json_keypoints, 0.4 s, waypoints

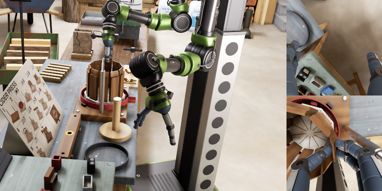R 333 -215 210, -4 -10 -99, -35 -93 11, 1, tips 0 -10 144, 12 8 146, -12 8 146. L 355 453 211, 0 0 -100, -50 86 0, 126, tips 0 75 145, 12 -74 147, -12 -74 147. Base. Camera 838 1478 905, -35 -83 -44, -93 35 8
{"right": {"points": [338.3, -202.7, 329.7, 337.1, -204.8, 209.3, 329.8, -224.2, 211.5], "thumb": [0.0, -9.9, 144.1], "index": [11.5, 8.1, 145.7], "middle": [-11.5, 7.8, 146.3]}, "left": {"points": [356.0, 453.4, 330.5, 318.6, 516.1, 210.5, 392.2, 389.9, 210.5], "thumb": [0.0, 75.2, 145.4], "index": [11.5, -74.1, 146.5], "middle": [-11.5, -74.1, 146.5]}, "base": [0.0, 0.0, 0.000]}

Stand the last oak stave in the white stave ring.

{"right": {"points": [341.8, -198.9, 319.6, 338.7, -202.7, 199.3, 331.7, -221.7, 201.8], "thumb": [0.0, 11.7, 132.5], "index": [11.5, -9.8, 136.7], "middle": [-11.5, -11.3, 136.6]}, "left": {"points": [355.8, 453.4, 330.6, 318.4, 516.2, 210.5, 392.0, 390.0, 210.6]}, "base": [0.0, 0.1, 0.000]}
